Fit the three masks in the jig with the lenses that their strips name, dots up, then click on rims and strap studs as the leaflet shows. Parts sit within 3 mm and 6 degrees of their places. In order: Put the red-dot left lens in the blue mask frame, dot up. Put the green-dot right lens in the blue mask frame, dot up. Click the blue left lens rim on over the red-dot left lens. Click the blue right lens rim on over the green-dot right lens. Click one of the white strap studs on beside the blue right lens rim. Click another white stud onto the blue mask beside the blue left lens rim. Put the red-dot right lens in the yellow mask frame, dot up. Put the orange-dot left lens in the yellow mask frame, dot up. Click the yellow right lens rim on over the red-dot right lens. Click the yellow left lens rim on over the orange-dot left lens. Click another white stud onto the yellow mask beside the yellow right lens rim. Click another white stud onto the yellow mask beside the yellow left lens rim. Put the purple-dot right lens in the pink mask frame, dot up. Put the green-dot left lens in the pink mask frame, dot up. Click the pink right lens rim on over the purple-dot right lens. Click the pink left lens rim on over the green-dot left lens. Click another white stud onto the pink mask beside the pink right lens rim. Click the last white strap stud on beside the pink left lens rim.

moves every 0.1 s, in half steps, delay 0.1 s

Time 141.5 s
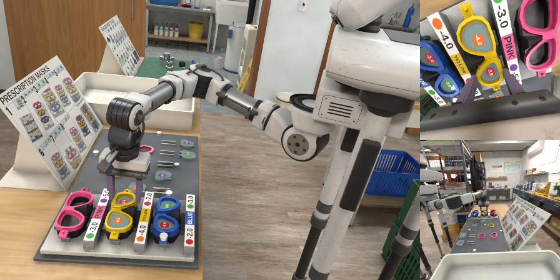C527 R463639424500600500400500506056e501583506

hold
R500500500
R500498500
R499486503
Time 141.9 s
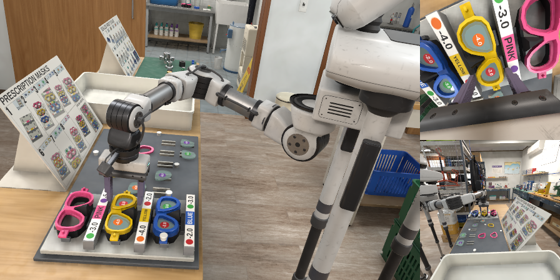C527 R463640424500600500400500505066e501584506

R496470508
R487464534500494500500
R474468566500486500500
R462482596500472500500
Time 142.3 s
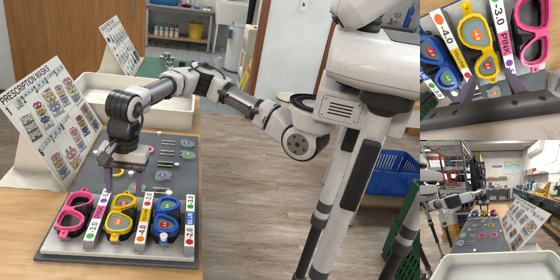C527 R462634428500600500400500502062e502582507

R456496611500458500504e534522554
R455512615499452498500
R455526613499452498500
R457536608502458499500
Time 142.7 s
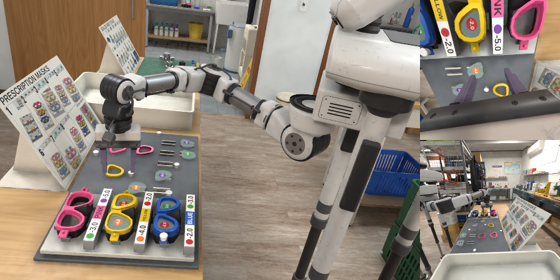C527 R453634450501600499403500474062e509585518

R461544600503466501500
R469548581501480502500
R477546557
R488532527
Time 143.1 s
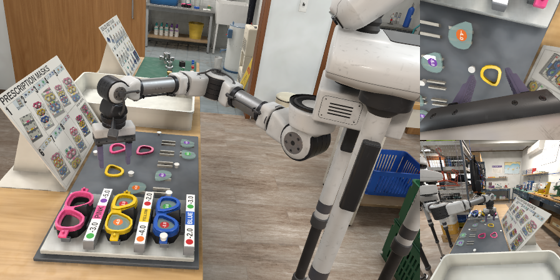C527 R445643468500600499411500455066e514591525

R494518508
R500506500
hold
hold
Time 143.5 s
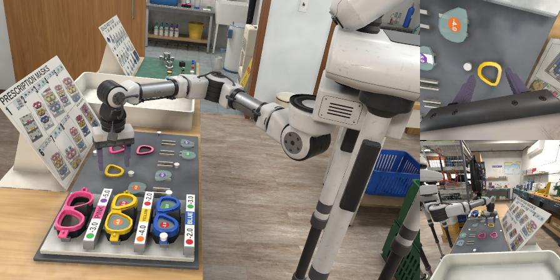C527 R444646471500600499411500455066e515594526

hold
R502512499
R502522499
R500522500
R500514500500500500483
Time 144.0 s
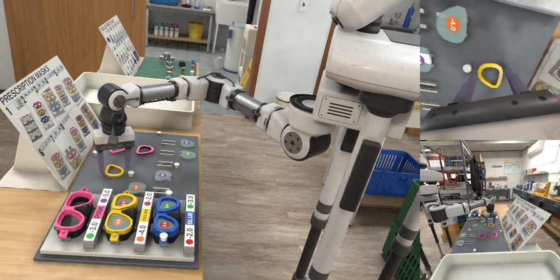C527 R445649471500600499411500455066e515595527

hold
hold
hold
hold
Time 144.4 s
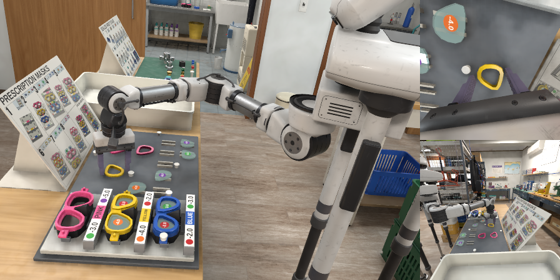C527 R445650471500600500411500455062e515595527

hold
R499496498
R501476496
R504454486
R513438457
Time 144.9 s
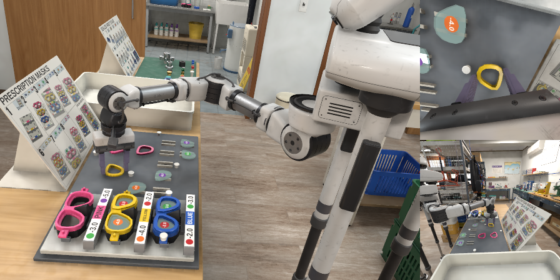C527 R445649470500600499411500455057e515595526

R522436424
R528444397
R532456385
R534472380
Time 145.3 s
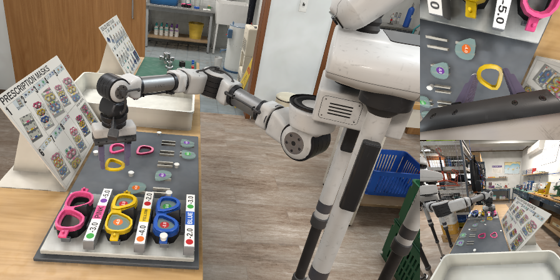C527 R448636457500600500411500455057e511588521

R536484377500500500500
R536494377
R536498377
R536500377
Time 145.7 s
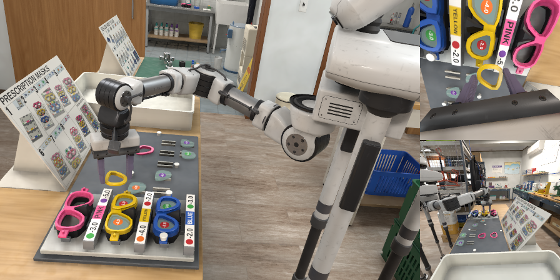C527 R456632433500600500411500455057e503584509

R535502382
R530510403e470504432
R522516429e478510448
R510516461e488510472
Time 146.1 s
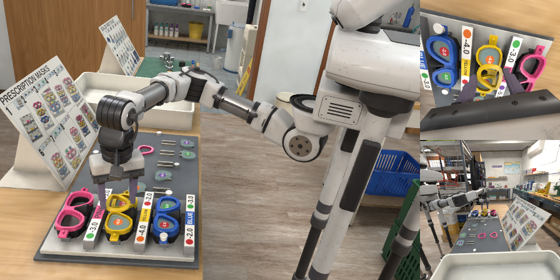C527 R463633410500600500411500455057e495583493

R503512484e495508491
hold
R501502502
hold
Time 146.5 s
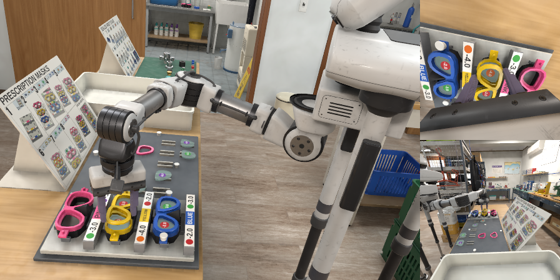C527 R464636404500600500411500455057e494584490

hold
hold
R502510499
R501518497
R501522497500498500500
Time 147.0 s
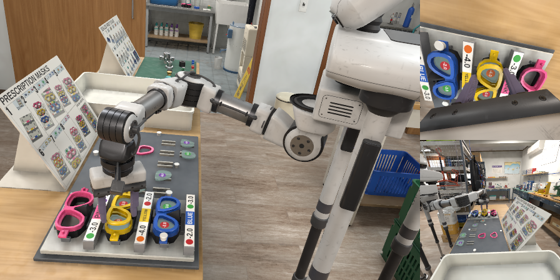C527 R464637404500600500411500455057e494585490

R499518498
R500520500
R500524500
R500528500
